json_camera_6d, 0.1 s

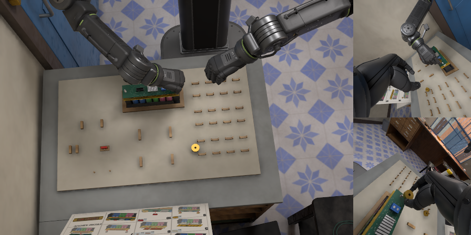R -7 -99 1332, 5 30 95, 100 -9 -2, 11, tips 13 22 104, 13 54 105, 6 38 53, -9 35 47, -18 35 43. L 109 -112 1174, -7 44 89, 97 -19 16, 13, tips 12 -21 105, 13 -57 105, 6 -37 62, -8 -34 55, -18 -32 50. Base. Camera 1364, -6 -32 -95
{"right": {"position": [-0.007, -0.099, 1.332], "rotation": [-0.076, -0.949, 0.306, 0.996, -0.086, -0.021], "gripper": 0.011, "thumb": [0.013, 0.022, 0.104], "index": [0.013, 0.054, 0.105], "middle": [0.006, 0.038, 0.053], "ring": [-0.009, 0.035, 0.047], "little": [-0.018, 0.035, 0.043]}, "left": {"position": [0.109, -0.112, 1.174], "rotation": [-0.239, -0.877, 0.418, 0.969, -0.185, 0.165], "gripper": 0.013, "thumb": [0.012, -0.021, 0.105], "index": [0.013, -0.057, 0.105], "middle": [0.006, -0.037, 0.062], "ring": [-0.008, -0.034, 0.055], "little": [-0.018, -0.032, 0.050]}, "base": [0.000, 0.000, 0.000]}

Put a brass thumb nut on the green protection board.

{"right": {"position": [-0.002, -0.105, 1.339], "rotation": [-0.077, -0.952, 0.295, 0.996, -0.089, -0.026], "gripper": 0.000, "thumb": [0.013, 0.031, 0.102], "index": [0.014, 0.046, 0.103], "middle": [0.006, 0.037, 0.053], "ring": [-0.009, 0.035, 0.047], "little": [-0.018, 0.035, 0.043]}, "left": {"position": [0.109, -0.111, 1.174], "rotation": [-0.239, -0.877, 0.417, 0.969, -0.186, 0.165], "gripper": 0.013, "thumb": [0.013, -0.021, 0.105], "index": [0.013, -0.058, 0.105], "middle": [0.006, -0.037, 0.062], "ring": [-0.008, -0.034, 0.055], "little": [-0.017, -0.032, 0.050]}, "base": [0.000, 0.000, 0.000]}
